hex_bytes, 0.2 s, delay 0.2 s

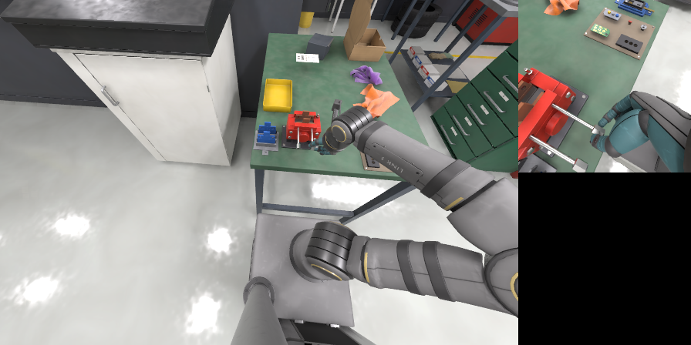R 185 469 359, -53 71 47, 77 63 -8, 6, tips 13 26 103, 13 53 105, 6 37 54. Base. Camera 563, 0 87 49, 100 0 0

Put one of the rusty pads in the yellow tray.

83D7FC78B800800800DD58008008008008008007F380B80F800800800
